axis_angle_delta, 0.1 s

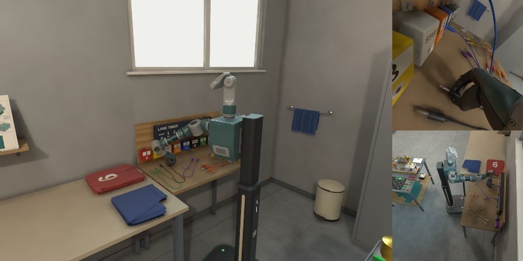R 605 -67 815, 12 -11 -99, -42 -91 5, 9, tips 15 34 124, 23 58 125, 6 58 125, -10 40 62, -21 40 56. Base. Camera -601 1145 1556, 59 -76 -26, -79 -61 0

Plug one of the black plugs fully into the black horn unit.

position: -0.8 0.2 0.1; rotation: -0.57 0.78 0.25 0.1; gripper: 0.0; thumb: 0.1 2.0 -0.7; index: -0.2 -1.0 -0.4; middle: 0.0 -0.9 -0.4; ring: 0.0 0.0 -0.3; little: 0.0 0.0 -0.2
base: 0.0 0.0 0.0
